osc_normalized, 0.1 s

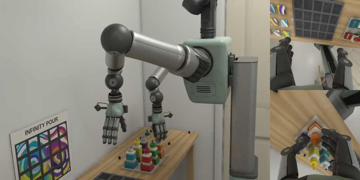R 363 -196 948, -1 0 -100, -72 69 1, 39, tips 0 -29 145, 23 27 146, 0 28 147, -23 27 147. L 392 274 1125, 0 0 -100, 0 -100 0, 126, tips 0 76 145, 23 -74 147, 0 -74 147, -23 -74 147. Base. Camera -159 1394 1575, 37 -91 -20, -93 -37 -4

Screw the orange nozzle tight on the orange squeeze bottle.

[0.007, 0.003, -0.002, 0.000, 0.001, 0.357, 0.38, 0.000, 0.000, 0.000, 0.000, 0.000, 0.000, 0.000, 0.000, 0.000, 0.000, 0.000, 0.000, 0.000, 0.000, 0.000, 0.000, 0.000, 0.000, -1.00, 0.000, 0.000, 0.000, 0.000, 0.000, 0.000, 0.000, 0.000, 0.000, 0.000, 0.000, 0.000, 0.000, 0.000, 0.000]
